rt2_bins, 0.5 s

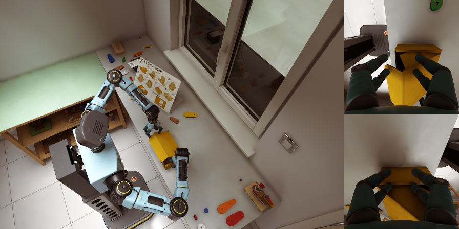R 441 -123 836, 0 19 -98, -100 1 0, 40, tips 19 -29 131, 19 28 131, -19 29 131, -19 -30 131. L 386 118 905, -8 -6 -100, 100 -1 -8, 53, tips 18 35 131, 19 -35 131, -19 -35 131, -19 34 131. Base. Camera 149 -582 2197, 27 49 -83, 88 -48 0

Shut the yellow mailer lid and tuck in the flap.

0 128 128 128 131 128 129 162 128 128 128 128 128 128 128 127 128 128 130 128 138 128 110 136 70 129 133 128 128 128 128 128 128 128 128 128 128 130 128 128 128 128
